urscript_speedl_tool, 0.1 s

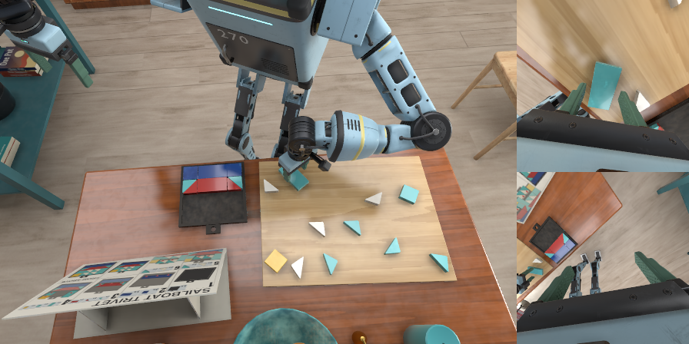R -450 510 516, 0 100 0, -91 0 41, 110. L 96 867 440, 0 100 -1, -78 0 -62, 59. Camera 918, -2 89 45, 100 2 0

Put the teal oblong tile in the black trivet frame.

speedl(in_tool([0.000, 0.000, 0.000, 0.00, 0.00, 0.00]), a=5) # right
rq_move(0) # right
speedl(in_tool([-0.010, 0.005, 0.025, 0.00, 0.00, 0.00]), a=5) # left
rq_move(117) # left
